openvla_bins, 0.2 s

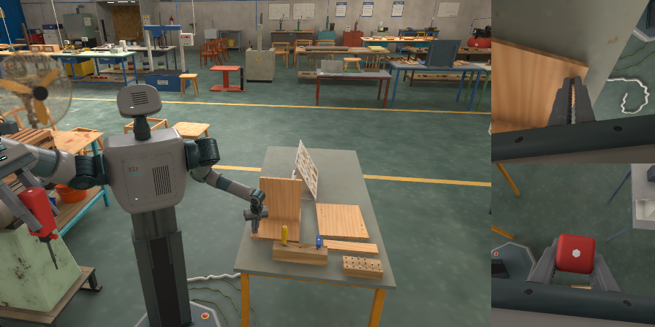R -450 123 758, 50 82 27, -24 43 -87, 42. L 52 381 1921, -3 79 61, -96 13 -23, 6. Base. Camera 1220, -1 -90 -44

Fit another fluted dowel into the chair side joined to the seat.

128 128 128 128 128 128 63 128 128 128 128 128 128 0 128 128 128
